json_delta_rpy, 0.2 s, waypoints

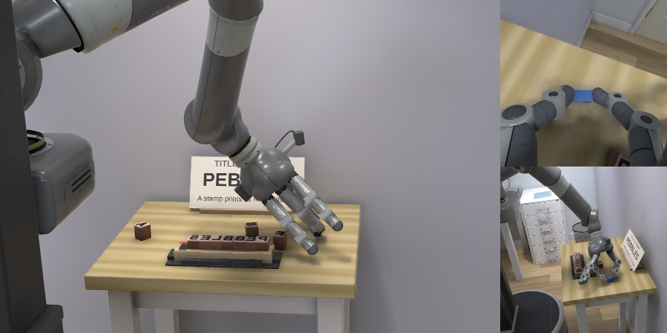R 574 -365 31, 18 -63 -76, -95 -31 4, 19, tips 0 -23 176, 30 126 155, 0 20 178, -30 126 155. Camera -920 -499 587, 95 16 -29, 16 -99 -3

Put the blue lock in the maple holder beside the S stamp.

{"arm": {"position": {"x": -3.7, "y": 5.8, "z": 13.6}, "rotation": {"roll": 0.0, "pitch": 0.0, "yaw": -0.5}, "grip": 0.03, "thumb": {"thumb_x": 0.0, "thumb_y": 6.9, "thumb_z": -2.4}, "index": {"index_x": 0.0, "index_y": 0.1, "index_z": -0.1}, "middle": {"middle_x": 0.0, "middle_y": -12.2, "middle_z": -4.5}, "ring": {"ring_x": 0.0, "ring_y": 0.1, "ring_z": -0.1}}}
